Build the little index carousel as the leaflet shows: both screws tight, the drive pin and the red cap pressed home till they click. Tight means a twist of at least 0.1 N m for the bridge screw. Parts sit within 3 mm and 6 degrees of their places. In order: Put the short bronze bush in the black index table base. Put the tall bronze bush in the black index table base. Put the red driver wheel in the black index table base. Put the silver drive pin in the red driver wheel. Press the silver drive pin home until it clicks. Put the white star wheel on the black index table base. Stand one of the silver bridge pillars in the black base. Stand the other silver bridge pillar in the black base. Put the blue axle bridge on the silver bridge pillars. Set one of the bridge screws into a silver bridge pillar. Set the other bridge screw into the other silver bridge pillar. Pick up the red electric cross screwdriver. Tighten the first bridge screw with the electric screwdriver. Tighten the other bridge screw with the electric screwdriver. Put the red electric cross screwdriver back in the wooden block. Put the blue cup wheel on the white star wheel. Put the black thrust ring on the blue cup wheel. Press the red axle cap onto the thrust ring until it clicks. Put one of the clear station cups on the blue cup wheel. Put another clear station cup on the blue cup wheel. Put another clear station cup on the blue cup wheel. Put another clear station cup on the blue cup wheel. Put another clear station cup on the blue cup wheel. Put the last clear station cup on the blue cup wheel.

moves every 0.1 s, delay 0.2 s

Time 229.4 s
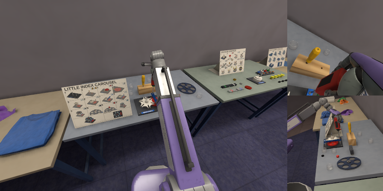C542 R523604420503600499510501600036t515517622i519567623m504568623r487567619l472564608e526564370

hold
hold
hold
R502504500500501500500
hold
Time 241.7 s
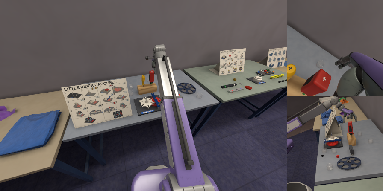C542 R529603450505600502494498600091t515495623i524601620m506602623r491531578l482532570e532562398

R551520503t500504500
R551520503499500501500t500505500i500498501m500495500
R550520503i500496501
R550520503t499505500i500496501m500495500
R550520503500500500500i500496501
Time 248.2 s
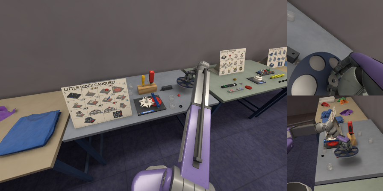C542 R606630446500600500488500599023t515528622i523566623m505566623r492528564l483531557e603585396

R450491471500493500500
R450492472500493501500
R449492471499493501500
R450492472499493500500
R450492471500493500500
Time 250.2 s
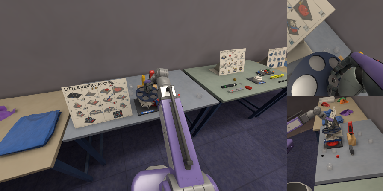C542 R510623396500600500445500584023t515528622i523566623m505566623r492528564l483531557e532583352

R502498499
hold
hold
hold
hold
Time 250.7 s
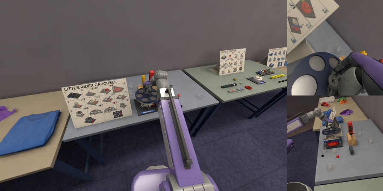C542 R507627394499600500445500583023t514528622i523566623m505566623r492528564l483531557e529586350

R502497500
hold
hold
hold
R501498498501499499500
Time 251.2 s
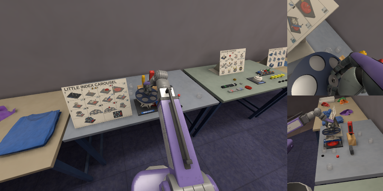C542 R510626396499600500445500583023t514528622i523566623m505566623r492528564l483531557e532585352

R500499497
R500501496501499498500
R500502497501499499500
R500503498501499499500
R500503499
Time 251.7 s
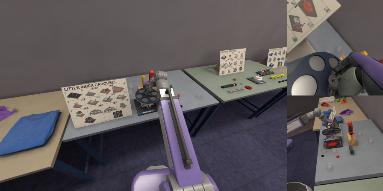C542 R510627396501600501444500583023t514528622i523566623m505566623r492528564l483531557e531585351

R501503498
R501502499
R501503499
R501503499
R501503499
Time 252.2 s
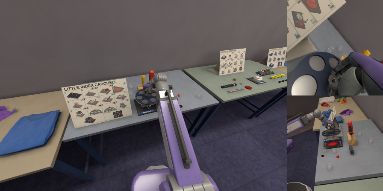C542 R507631393502600501443500582023t514528622i523566623m505566623r492528564l483531557e528589348

R501502499
R500501499
hold
R501498499
hold
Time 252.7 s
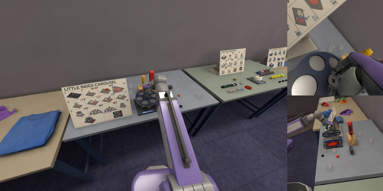C542 R507634393502600501443500582023t514528622i523566623m505567623r492528564l483531557e528592348

hold
R501499499
R501502499500501500500
R501505499
R501506499
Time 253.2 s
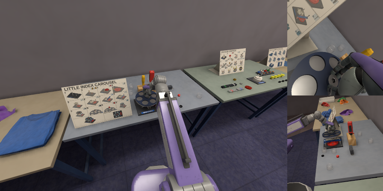C542 R510633395502600501443500582023t514528622i523566623m505567623r492528564l483531557e531591350

R501505499
R501503499
hold
R501499499t503533485i497480494m501480491
hold
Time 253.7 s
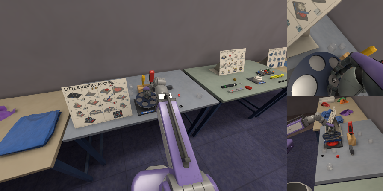C542 R510637395502600501444500583023t514528622i523566623m505567623r492528564l483531557e531594350

hold
R500499498500498500500m499481492
R500499498500497500500
R501499498500497500500
R501499498500496500500
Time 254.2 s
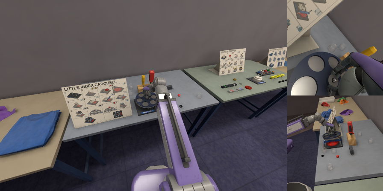C542 R510637395502600502443500582023t514528622i523565623m507567623r492528564l483531557e531594350

R501499499500496500500
R501499499500497500500
R501499499500500500500
R501499499500504500500
R501499499500506500500t505534484
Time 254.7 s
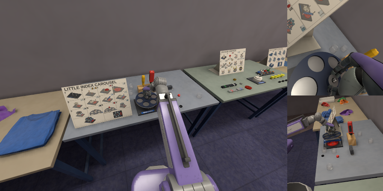C542 R510637395502600502438500579023t513528622i523565623m508567623r492528564l483531557e532594351

R501499499500506500500
R501499499499506500500
R501499499499506500500t507534484i498481494m498480491
R501499499500505500500
R501499499500503500500
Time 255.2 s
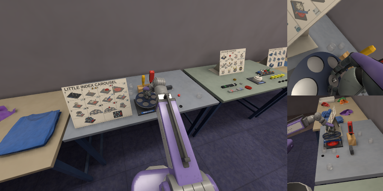C542 R510637395502600501447500585023t512528622i523565623m508567623r492528564l483531557e530594349

R501499498500500500500
R501499498500496500500
R501499499500495500500
R501499499500495500500t508534484
hold
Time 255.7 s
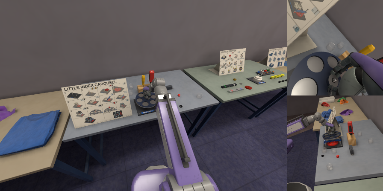C542 R507638393502600502447500585023t513528622i524565623m508567623r492528564l483531557e527595347

hold
hold
R500495498
R500490498
R500485498
R501481498
